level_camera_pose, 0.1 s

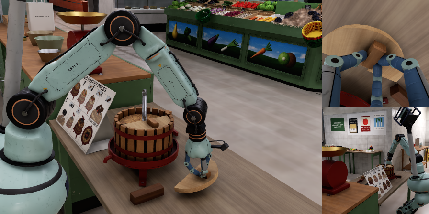R 170 619 950, 16 98 10, -68 19 -71, 16, tips 0 -24 147, 8 9 142, -8 9 143. Base. Camera 701, 2 37 93, 100 -4 0
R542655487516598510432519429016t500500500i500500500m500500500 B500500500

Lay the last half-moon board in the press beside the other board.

R542641488529595514461525412000t500526487i485487488m515487487
